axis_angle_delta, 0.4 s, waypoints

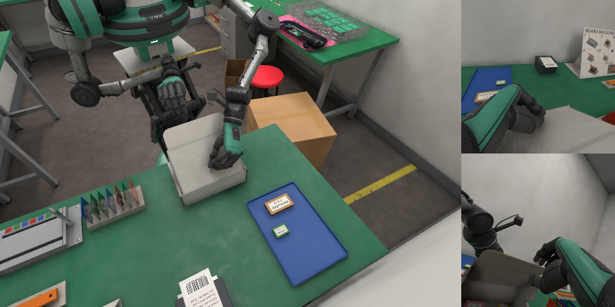R 351 -73 227, 79 -22 -57, 48 -35 80, 25, tips 15 27 124, 21 67 125, 4 67 125, -12 68 122, -28 69 109. L 518 -81 129, -15 -65 -74, -99 16 6, 0, tips 14 -40 124, 22 -49 125, 4 -51 125, -13 -52 122, -28 -53 110. Base. Camera 903 -268 692, -53 35 -77, 58 81 -3

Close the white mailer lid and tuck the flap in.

right position: 1.9 3.8 0.3; rotation: -0.70 -0.42 0.58 19.6; gripper: 2.5; thumb: 0.0 0.0 0.0; index: 0.0 -0.1 0.0; middle: 0.0 -0.1 0.0; ring: 0.0 0.0 0.0; little: 0.0 0.0 0.0
left position: 0.0 0.0 -0.1; rotation: -0.45 0.84 0.30 0.1; thumb: 0.0 -0.4 -0.1; index: 0.0 -0.1 0.0; middle: 0.0 0.0 0.0; ring: 0.0 0.1 0.0; little: 0.0 0.0 0.0
base: 0.0 0.0 0.0
